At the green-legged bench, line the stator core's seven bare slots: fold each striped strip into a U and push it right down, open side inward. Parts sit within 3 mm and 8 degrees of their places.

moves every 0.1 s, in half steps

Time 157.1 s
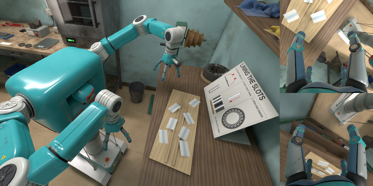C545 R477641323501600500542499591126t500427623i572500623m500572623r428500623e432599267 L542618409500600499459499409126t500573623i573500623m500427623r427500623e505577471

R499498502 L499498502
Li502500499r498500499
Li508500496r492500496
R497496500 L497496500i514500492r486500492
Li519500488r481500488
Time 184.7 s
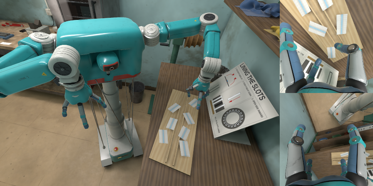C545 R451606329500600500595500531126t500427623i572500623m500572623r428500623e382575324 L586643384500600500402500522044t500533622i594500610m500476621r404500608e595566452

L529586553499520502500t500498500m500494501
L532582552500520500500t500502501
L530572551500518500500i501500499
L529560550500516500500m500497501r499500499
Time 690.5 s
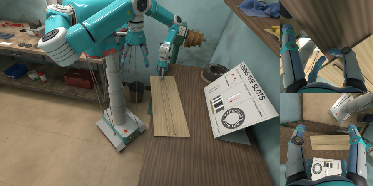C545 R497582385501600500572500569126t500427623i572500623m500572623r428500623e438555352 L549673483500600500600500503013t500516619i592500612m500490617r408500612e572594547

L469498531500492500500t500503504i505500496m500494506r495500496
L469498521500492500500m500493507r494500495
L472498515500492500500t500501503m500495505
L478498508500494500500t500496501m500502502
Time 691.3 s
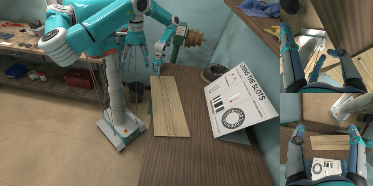C545 R497582385501600500572500569126t500427623i572500623m500572623r428500623e438555352 L541674488500600500599500511007t500511623i596500609m500490624r404500608e569596551

Lt500495500m500506500
Lt500495500m500505499
Lt500495500
Lt500496498m500507497r501500501
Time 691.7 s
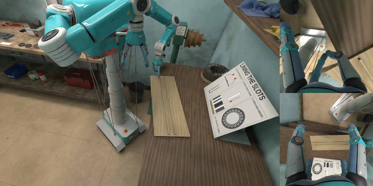C545 R497582385501600500572500569126t500427623i572500623m500572623r428500623e438555352 L541674488500600500599500511000t500506624i596500609m500495624r404500608e569596551

Lt500496497i497500502m500508496r504500503
Li496500503r505500504
L499500502t500496498i496500503r505500504
Li495500504r505500504
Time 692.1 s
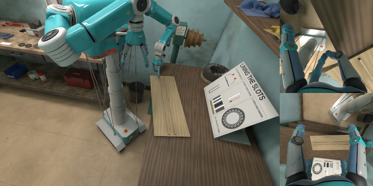C545 R497582385501600500572500569126t500427623i572500623m500572623r428500623e438555352 L541674488500600500599500511000t500506623i592500612m500496623r409500612e569596551

Lr505500504
Lt500496498i495500503m500506497
Lt500497498i497500502
L499488502t500500499i499500501m500502498
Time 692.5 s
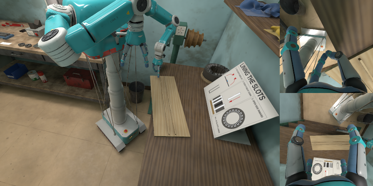C545 R497582385501600500572500569126t500427623i572500623m500572623r428500623e438555352 L541674488500600500599500511000t500506623i587500615m500496624r413500616e569596551

L499472502t500512501i504500497m500488501r496500497
L500468500t500526501i508500494m500473501r492500494
L500478500t500526500i508500494m500469500r492500493
L504488493500502500500t500519499
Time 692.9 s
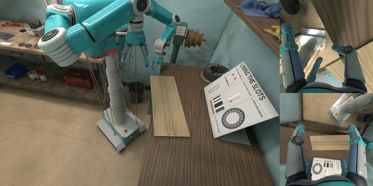C545 R497582385501600500572500569126t500427623i572500623m500572623r428500623e438555352 L541669488500600500599500511038t500528624i594500611m500476624r406500611e570594552

L515494476500504500500t500508499r498500498e512496476
L522496464500506500500m500495500r497500497
L525496461500506500500
L525496461500508500500
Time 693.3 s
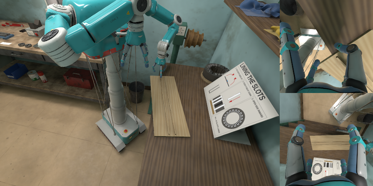C545 R498582384501600500572500569126t500427623i572500623m500572623r428500623e438555352 L546668480500600500600500506058t500536623i596500609m500464623r407500611e572594546

L524498462500508500500
L525498464500506500500
L524496462500506500500
L519496458
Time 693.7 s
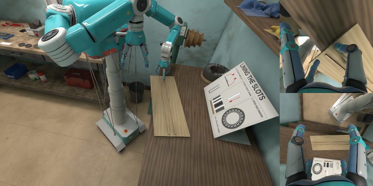C545 R497582385501600500572500569126t500427623i572500623m500572623r428500623e438555352 L551668472500600500600500501058t500536623i596500609m500464624r407500611e574595539

L510498456
L502500457500502500500
L499500455
L498502465
